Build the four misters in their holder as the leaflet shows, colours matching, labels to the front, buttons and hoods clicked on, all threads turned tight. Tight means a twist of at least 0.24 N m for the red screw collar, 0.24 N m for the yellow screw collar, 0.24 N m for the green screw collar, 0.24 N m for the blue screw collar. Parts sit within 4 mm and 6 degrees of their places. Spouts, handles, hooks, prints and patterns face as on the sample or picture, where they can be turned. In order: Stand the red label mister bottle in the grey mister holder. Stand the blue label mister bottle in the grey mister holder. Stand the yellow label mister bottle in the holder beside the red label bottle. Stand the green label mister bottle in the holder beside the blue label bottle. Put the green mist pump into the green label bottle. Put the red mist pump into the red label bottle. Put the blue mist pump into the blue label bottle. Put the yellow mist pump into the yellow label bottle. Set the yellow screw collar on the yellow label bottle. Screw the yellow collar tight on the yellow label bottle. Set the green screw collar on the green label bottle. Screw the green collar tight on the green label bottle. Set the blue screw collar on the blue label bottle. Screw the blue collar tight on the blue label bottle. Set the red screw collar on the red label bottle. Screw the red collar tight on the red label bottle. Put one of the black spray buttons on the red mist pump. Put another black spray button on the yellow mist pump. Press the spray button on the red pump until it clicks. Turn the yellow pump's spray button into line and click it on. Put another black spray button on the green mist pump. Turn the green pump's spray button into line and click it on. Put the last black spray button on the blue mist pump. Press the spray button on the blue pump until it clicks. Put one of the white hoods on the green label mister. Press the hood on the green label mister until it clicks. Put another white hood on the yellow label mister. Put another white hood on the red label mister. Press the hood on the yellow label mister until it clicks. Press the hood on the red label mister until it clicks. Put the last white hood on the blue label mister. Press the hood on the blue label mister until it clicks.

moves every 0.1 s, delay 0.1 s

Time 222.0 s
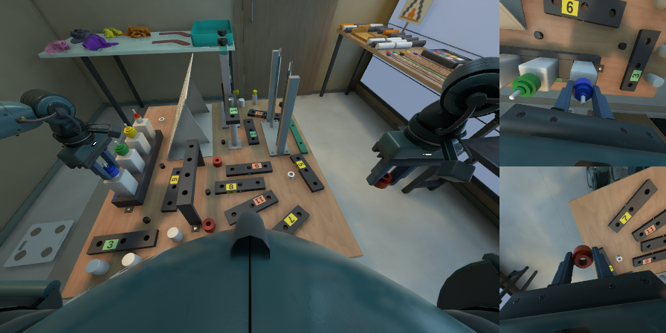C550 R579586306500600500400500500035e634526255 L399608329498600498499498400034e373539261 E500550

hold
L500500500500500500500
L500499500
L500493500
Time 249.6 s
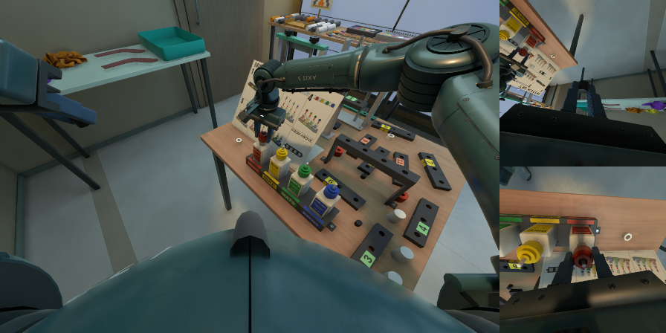C550 R516604365501599511420494559035e568527311 L439543307500581559400500500017e372524252 E500550

R500500501497510501500
R501502500494504500500
R500504498493501501500
R500504498494500501500
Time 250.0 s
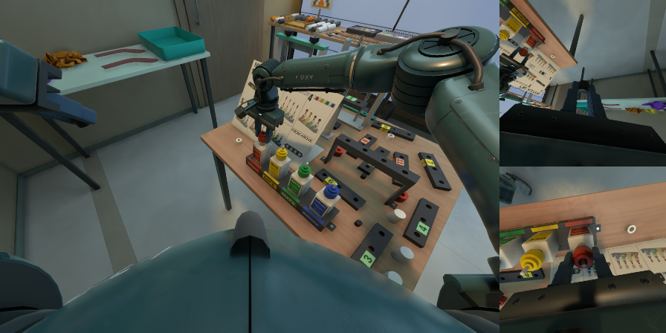C550 R516604366501600506430496571035e566528311 L439543307500581559400500500017e372524252 E500550

R499503499496499501500
R499501499
hold
hold
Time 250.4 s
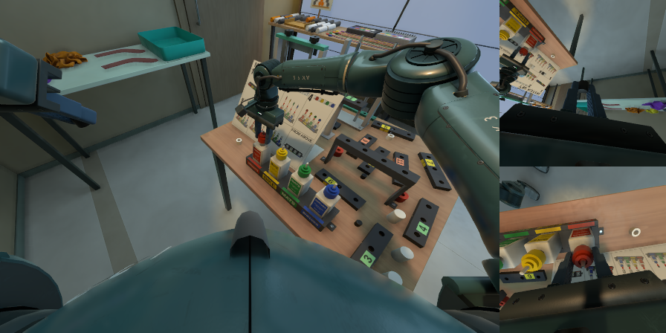C550 R516605365500600500430500571035e565530311 L439543307500581559400500500017e372524252 E500550

R500501500500481500500
R500501500500462500500
R500501499499453500500
R500501500501448500500
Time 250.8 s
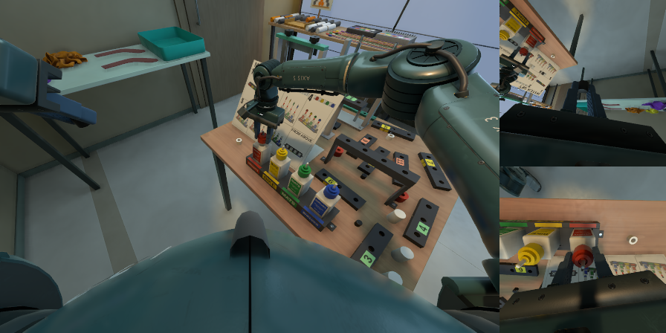C550 R516605365500600500416500554035e565531312 L439544307500581559400500500017e372524252 E500550

R500501499501445500500e502502500
R500501499501451500500
R500501499501486500500
R500501499500523500500
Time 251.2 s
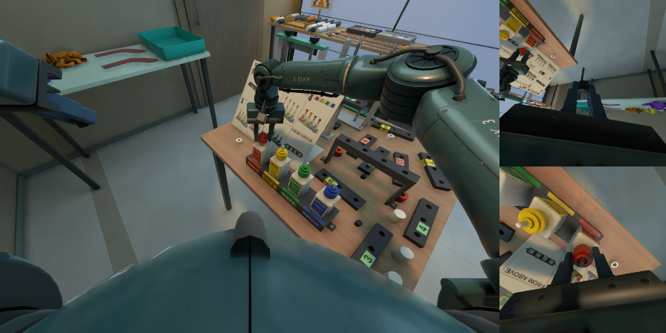C550 R516605365500600500400500492036e566532312 L439544307500581559400500500017e372524252 E500550

R500501500499547500500
R500501501499554500500
R501501501499554500500e497494499
R501500500500554500500
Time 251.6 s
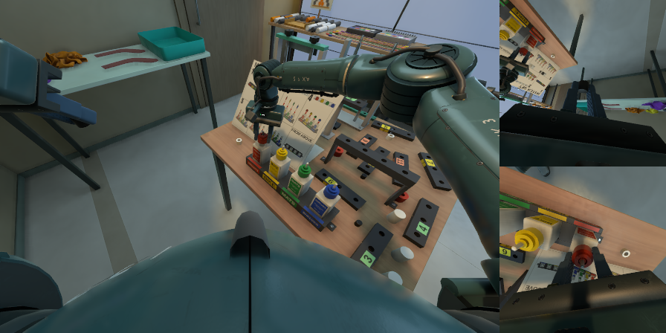C550 R516605365500600500409500542035e565532312 L439544307500581559400500500017e372524252 E500550

R501500500500553500500
R500500500499553500500
R500501500499554500500
R500501500499553500500
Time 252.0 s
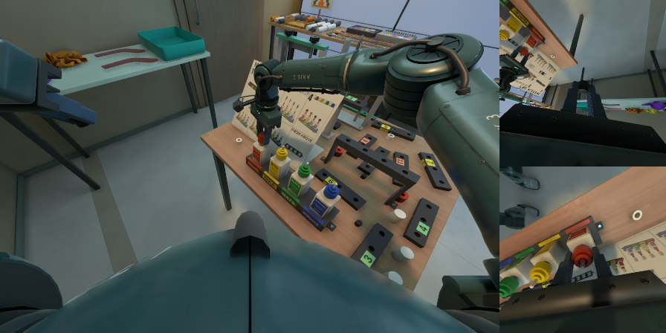C550 R516605365499600500464499593035e565529311 L439543307500581559400500500017e372524252 E500550

R500501500499553500500
R500501500499554500500e495493499
R500501499499554500500
R500501499499553500500
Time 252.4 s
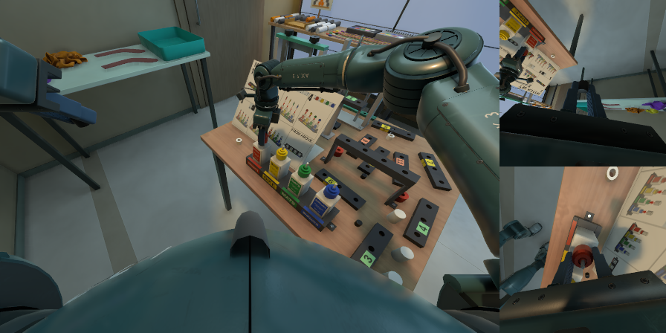C550 R516605365500600500540500592035e563528311 L439543307500581559400500500017e372524252 E500550

R500501499499553500500
R500501500499553500500e499501500
R500501500499554500500
R500501500499554500500
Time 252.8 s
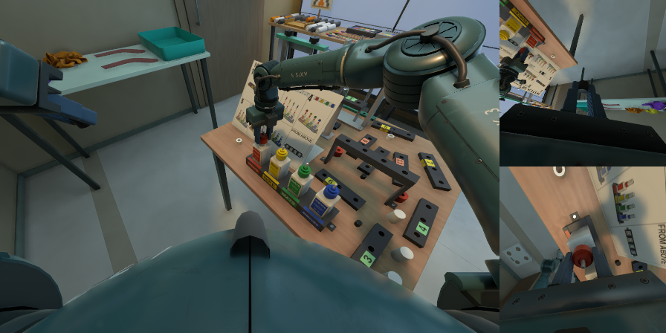C550 R516606365500600500592500539035e562526311 L439544307500581559400500500017e372524252 E500550

R500501500499553500500e501501499
R500501499499553500500
R500501499499554501500e502502501
R500501500500553500500
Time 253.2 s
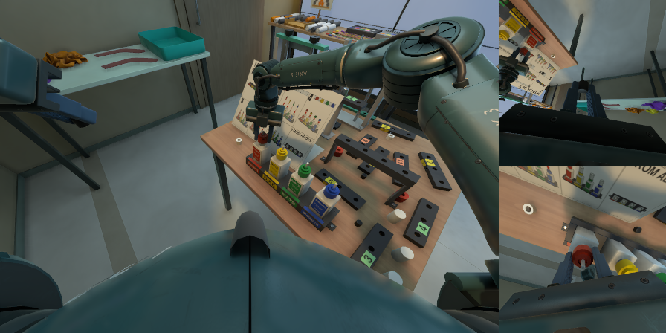C550 R516605365500600500593500463035e562526311 L439543307500581559400500500017e372524252 E500550

R500501500499553500500
R500501500499554500500e500502500
R500501500499554500500
R501501499499554500500
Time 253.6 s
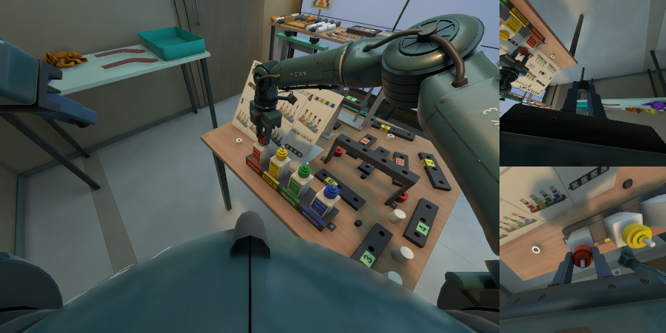C550 R516606365500600500541500409035e561526311 L439544307500581559400500500017e372524252 E500550

R500501499499554499500
R500501500499550499511
R501501500499532499500
R501500501500513500500
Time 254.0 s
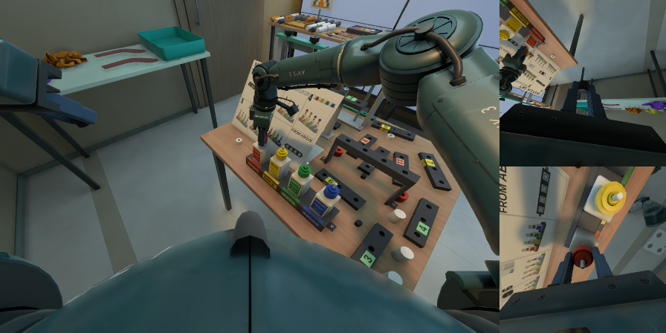C550 R516606365501600499467500406039e559524311 L439543307500581559400500500017e372524252 E500550

R500499500
R500499500500496500500
R500500500500477500500
R500500500500457500500
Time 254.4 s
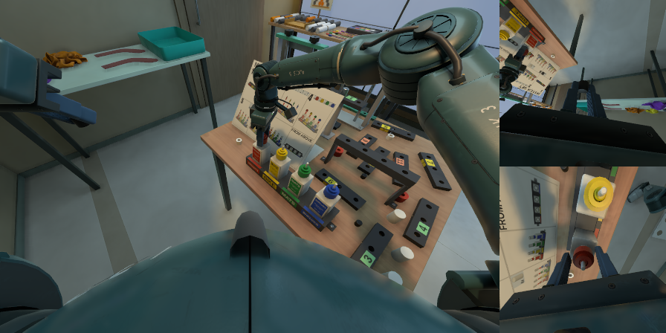C550 R516606365501600499458500409046e559524310 L439543307500581559400500500017e372524252 E500550

R500500500500448501500
R500500500500445501500
R500500500500445500500
R500500500500445500500
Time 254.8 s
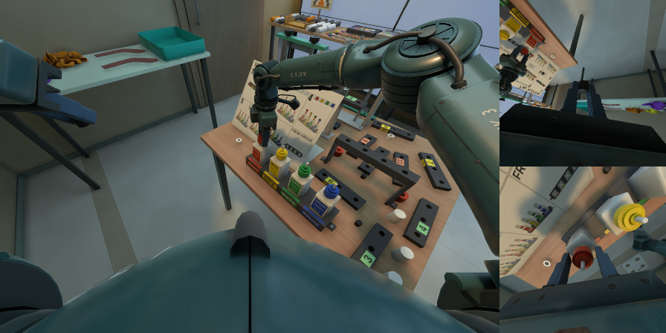C550 R516606365500600499525499403046e562526311 L439543307500581559400500500017e372524252 E500550

R500500501500445500500
R500500500500444501500
R500500500500444501500
R500500500500445500500
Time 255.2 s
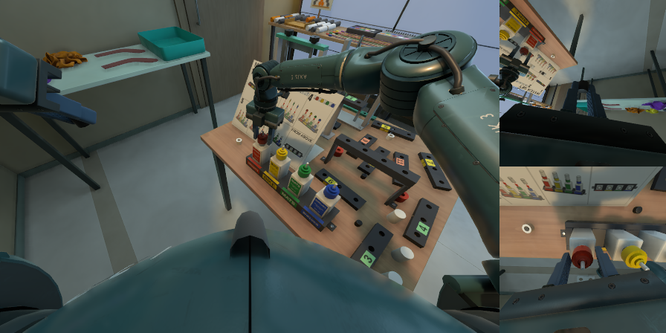C550 R516606365501600499592499460046e564530311 L439543307500581559400500500017e372524252 E500550

R500500500500445500500
R500500500500445501500
R500500500500445501500
R500500500500445500500
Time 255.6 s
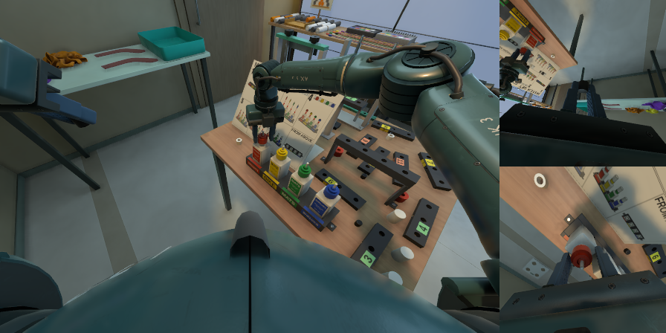C550 R516606365501600499596499528046e564532312 L439543307500581559400500500017e372524252 E500550

R500500500501445500500
R500500501501445500500
R500500501501445501500
R500500500500445500500e501501500
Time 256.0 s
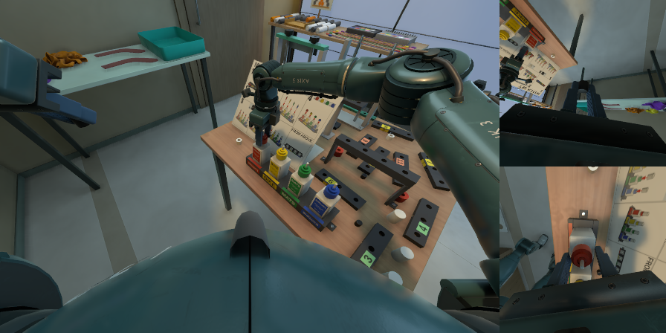C550 R516606365501600500548499588046e566533312 L439543307500581559400500500017e372524252 E500550

R500500500500444500500
R499500500500444500500
R500501500500445500500
R500500500500445500500
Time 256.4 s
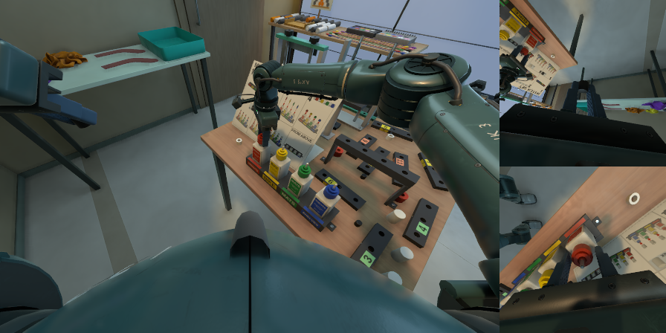C550 R516606365501600500470500595046e566535312 L439544307500581559400500500017e372524252 E500550

R500500500500445500500
R500500500500444500500
R500500500500445500500
R501500500500445501500
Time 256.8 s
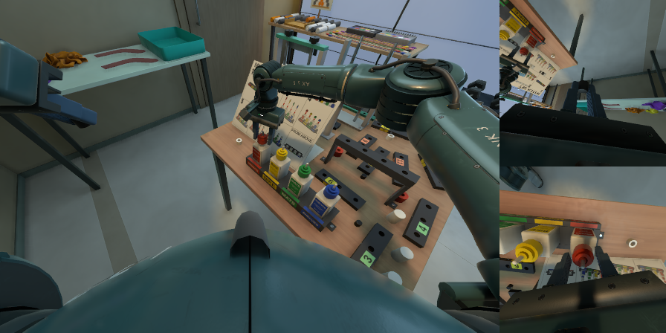C550 R516606365500600500411500545046e567537312 L439544307500581559400500500017e372524252 E500550

R500500500500445501500
R500500500500449500500e500500499
R500500500500466500500
hold
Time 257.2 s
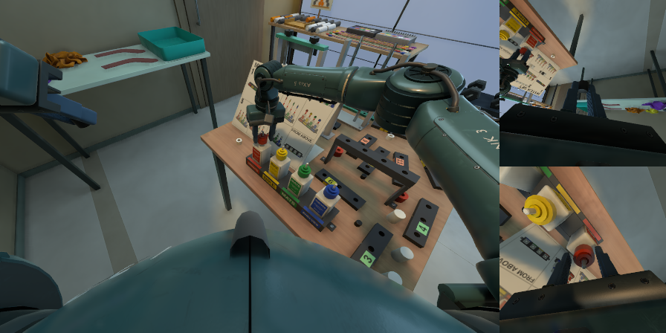C550 R516606365500600499405499469046e567538312 L439543307500581559400500500017e372524252 E500550

hold
hold
R498500499500500500460
R497500499500504500460
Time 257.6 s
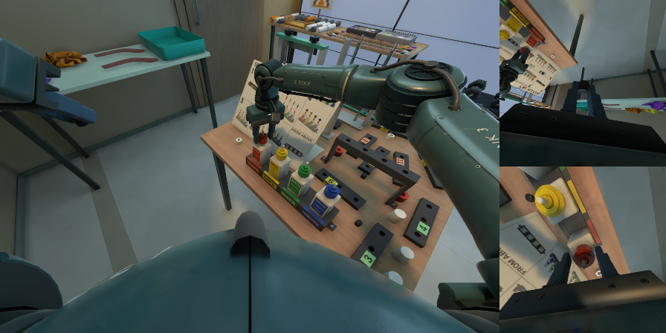C550 R516605365499600499409499459046e567537312 L439543307500581559400500500017e372524252 E500550

R498500499500522500460
R500500500500542500463
R499500499500552500500
R499500500500555501500
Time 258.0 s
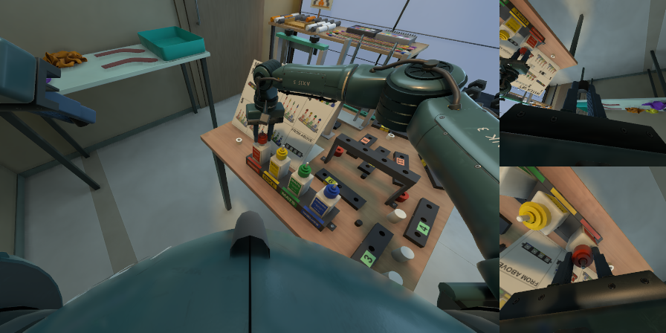C550 R516605365499600500400499497035e567537312 L439543307500581559400500500017e372524252 E500550

R499501500500555501500
R500501500499555501500e499495500
R500501499498555501500
R500501499499555501500
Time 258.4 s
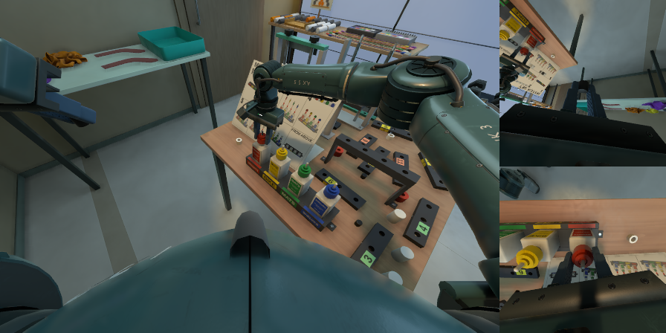C550 R516606365499600501428499569035e567536312 L439543307500581559400500500017e372524252 E500550

R499500499499555501500
R499500500499554501500
R499500500499555501500
R499500499499556501500
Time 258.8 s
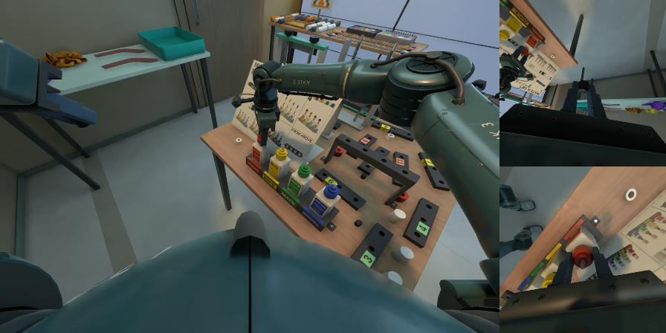C550 R516606365500600502499498600035e566534312 L439544307500581559400500500017e372524252 E500550

R499500499499555502500
R499500499500555502500e499494500
R499501499500554502500
R499501500499554501500
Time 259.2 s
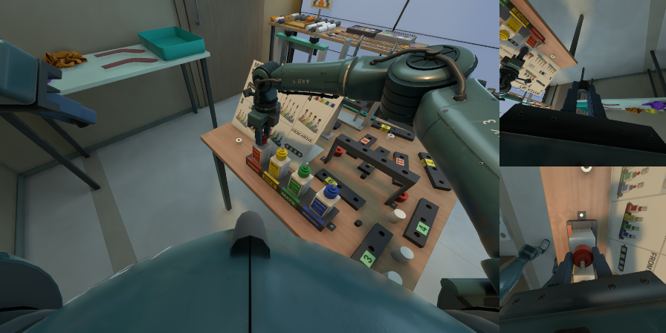C550 R516606365501600503571498571035e566532312 L439543307500581559400500500017e372524252 E500550

R499501500499554501500
R499501500499555501500
R499501499500555501500
R499501499500555501500e497494499
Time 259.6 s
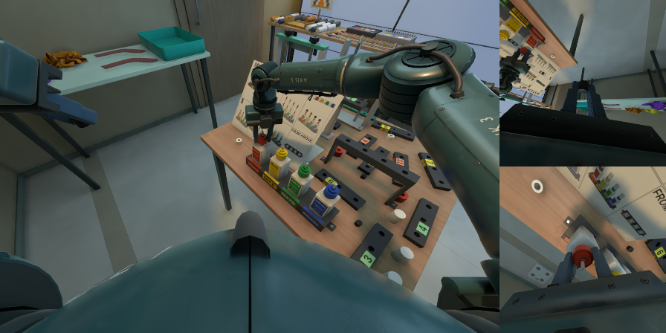C550 R516606365502600501600498500035e564531312 L439544307500581559400500500017e372524252 E500550

R500501500500555501500
R500501500500555501500
R500501500500555501500
R500501500500555501500
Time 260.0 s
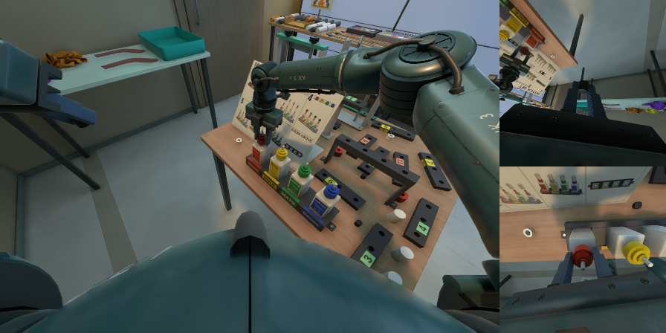C550 R516606365502600501570499429035e562529311 L439544307500581559400500500017e372524252 E500550

R500501500500555501500
R499502500500556501500
R499502500500555500500e494493498
R500501500500551500511
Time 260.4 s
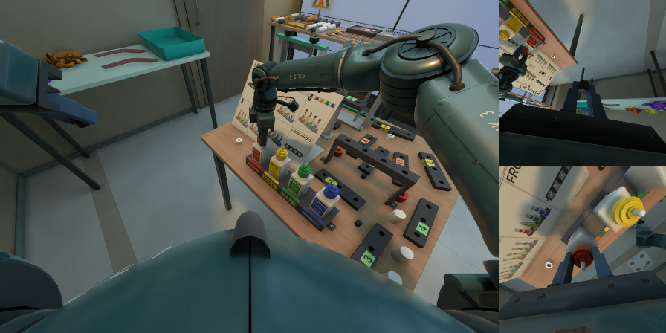C550 R516606365501600500497500400035e561527311 L439544307500581559400500500017e372524252 E500550

R500501500500532500500
R501501500500513500500
hold
R500500500500497500500
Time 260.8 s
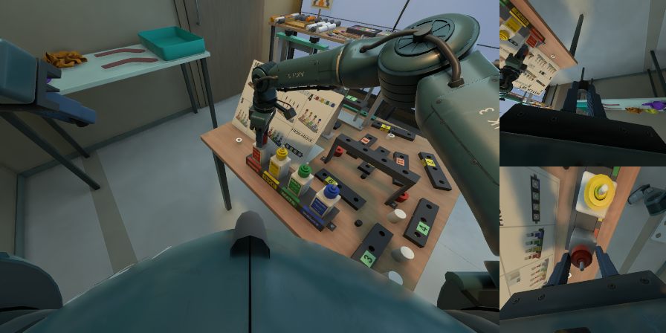C550 R516607365501600500460500408046e560525311 L439543307500581559400500500017e372524252 E500550

R500499501500478500500
R500500501500457500500
R501500500500446500500
R500500500500445500500
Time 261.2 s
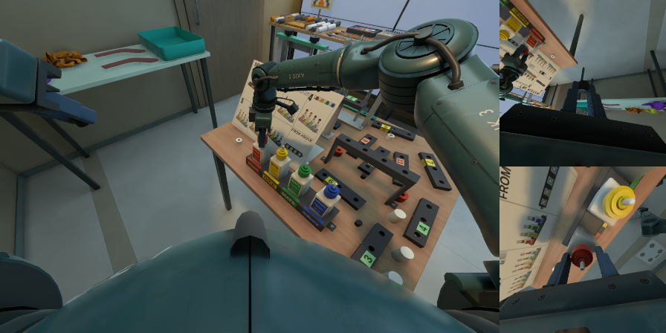C550 R516607365501600500500500400046e560526311 L439543307500581559400500500017e372524252 E500550

R500499500500445500500
R500500500501444500500
R500500501501444500500
R500500501500444500500
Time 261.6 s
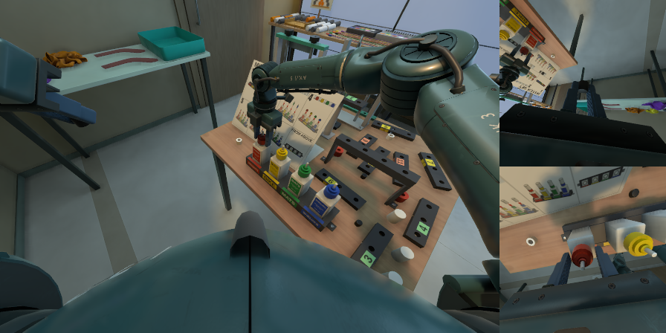C550 R516606365501600501572500430046e563529311 L439543307500581559400500500017e372524252 E500550

R500500500500445500500
R500501499500445500500
R500500500500444500500e502502500
R500500500500444499500
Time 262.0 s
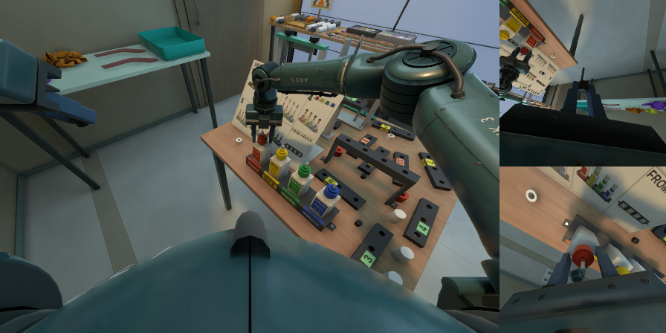C550 R516607365501600501600499503046e564531312 L439543307500581559400500500017e372524252 E500550

R500500500500445499500
R500501500500445500500
R500500501501444501500
R500500500501444501500
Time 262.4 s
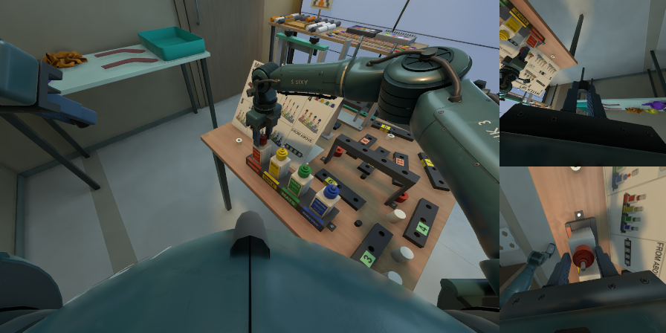C550 R516607365501600501568499574046e565533312 L439544307500581559400500500017e372524252 E500550

R499500500501444500500
R500500500501445499500
R500500500501444499500
R500500500500444499500
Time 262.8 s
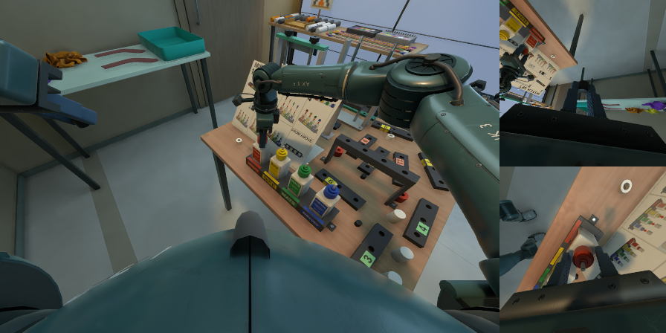C550 R516607365500600502494498600046e567535312 L439544307500581559400500500017e372524252 E500550

R500500500500445500500
R500500500499445500500e499502500
R501500500500445499500
R500500500501444499500
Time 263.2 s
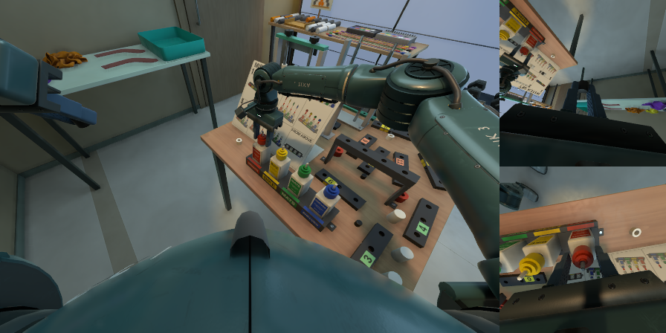C550 R516607365499600500424499565046e567536312 L439544307500581559400500500017e372524252 E500550

R500500500500444500500
R500500500500444500500
R500500500501444500500
R500500500501448500500
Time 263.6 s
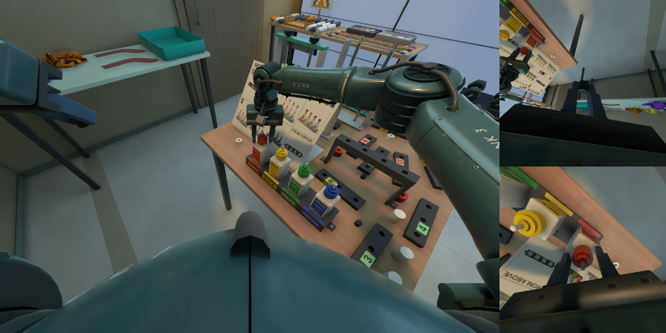C550 R515607365499600500400499491046e567538312 L439544307500581559400500500017e372524252 E500550

R500500500501466500500
hold
R500500500500498500500
R500500500
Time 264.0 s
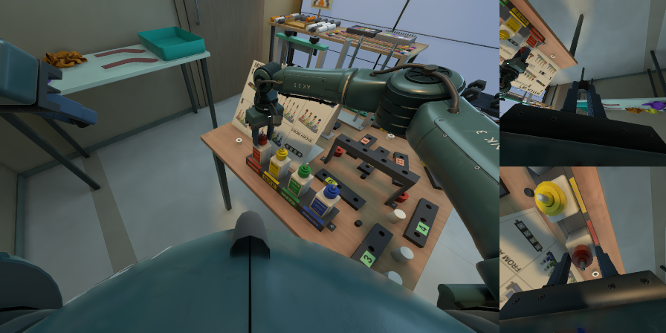C550 R516607365499600501412500452046e568538312 L439544307500581559400500500017e372524252 E500550

R500500500500500500460
R500500500500500500460
R501500500500504500460
R500500500499523500463
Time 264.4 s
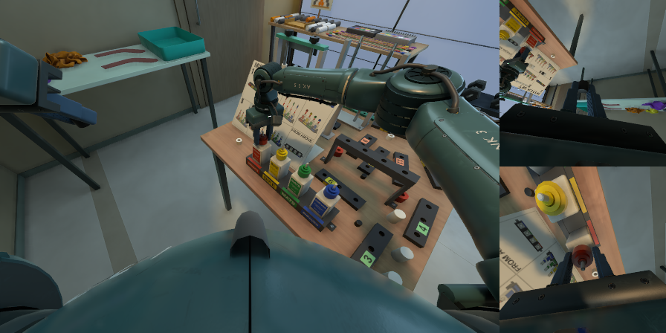C550 R516607365499600501412500453036e568538312 L439544307500581559400500500017e372524252 E500550

R500500500499543500500e498496500
R500500500500552499500
R500500500500554499500
R500500500500555500500
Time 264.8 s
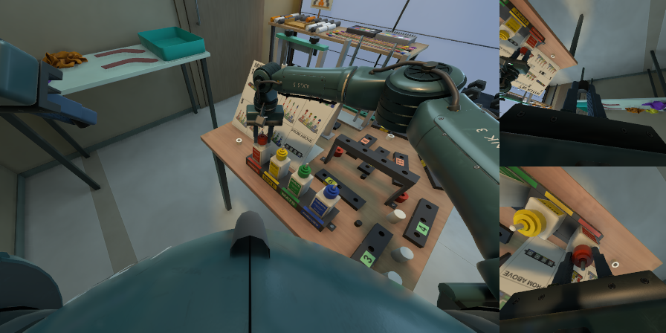C550 R516607365500600501401500510035e567537312 L439544307500581559400500500017e372524252 E500550

R501501500499556501500
R500501499499555501500
R500501499499555501500e498495500
R499501499499555500500
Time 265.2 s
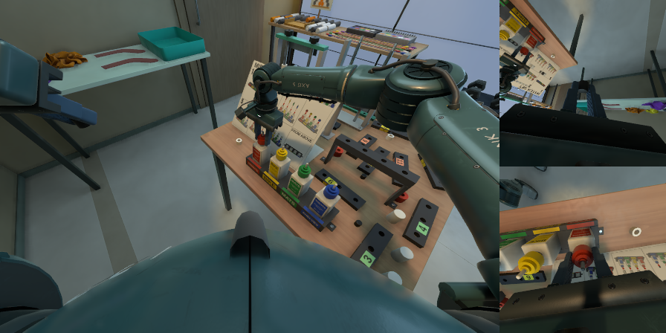C550 R516607365501600502438499578035e567537312 L439544307500581559400500500017e372524252 E500550

R500500499499556500500
R500500499499556500500
R500500499499555500500
R499500499499555500500
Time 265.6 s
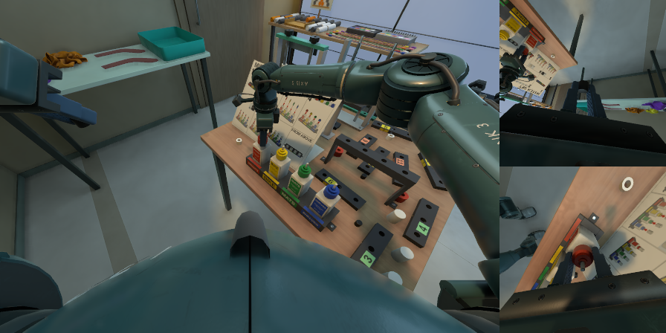C550 R516607365502600501513499599035e565535312 L439544307500581559400500500017e372524252 E500550

R500500499500555500500
R500501500500555500500
R500501500500556500500e497495499
R500501500500555501500
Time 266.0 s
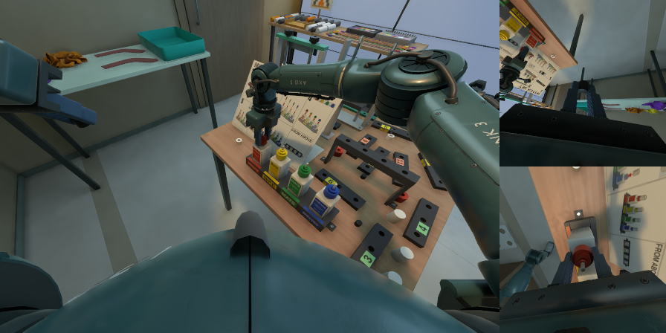C550 R516607365502600500580498560035e564534312 L439544307500581559400500500017e372524252 E500550

R499501499499554501500
R499501499499555501500
R499501499499552500500
R499501499499534500500
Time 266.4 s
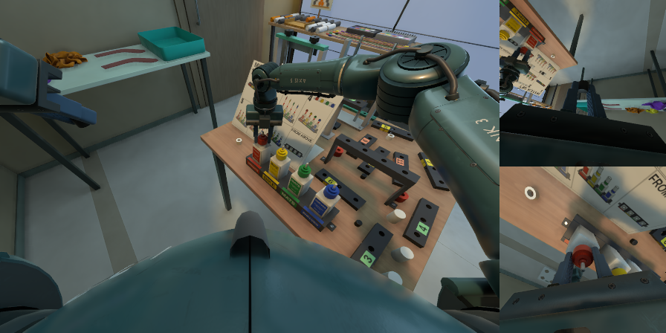C550 R516607365501600499599498486035e563532312 L439544307500581559400500500017e372524252 E500550

hold
hold
hold
R500501499500500501500
R500501499500497501511
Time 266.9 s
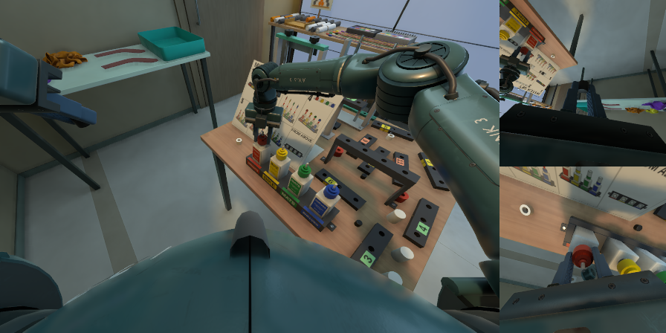C550 R516607365502600499595498469035e563531312 L439544307500581559400500500017e372524252 E500550

hold
hold
hold
R500498501
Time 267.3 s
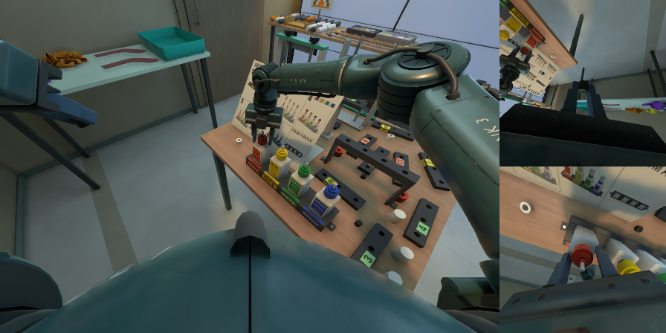C550 R516607365501600499596499472046e563532312 L439544307500581559400500500017e372524252 E500550

R500494500
R500487500
R501474500
R502463499500500500484
